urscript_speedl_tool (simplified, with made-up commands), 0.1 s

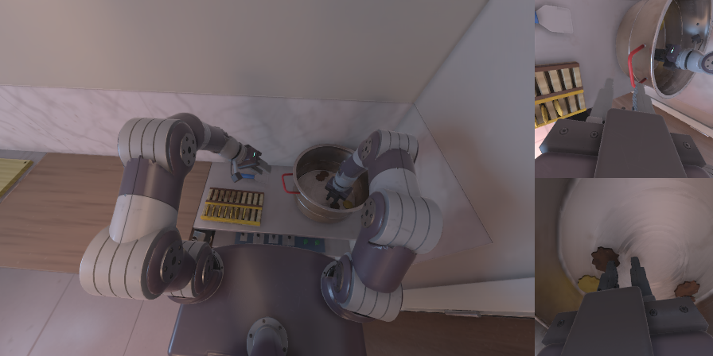R 296 781 399, 0 100 0, -76 0 65, 22. L -13 584 421, 62 78 8, 77 -59 -25, 32. Base. Camera 1611, 0 84 55, 100 0 0

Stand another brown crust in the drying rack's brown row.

right: speedl(in_tool([0.015, -0.071, -0.031, -0.02, -0.03, 0.00]), a=5)
right: rq_move(125)
left: speedl(in_tool([0.040, 0.042, -0.013, -0.24, 0.06, 0.03]), a=5)
left: rq_move(169)
set_base([0.000, 0.000, 0.00])
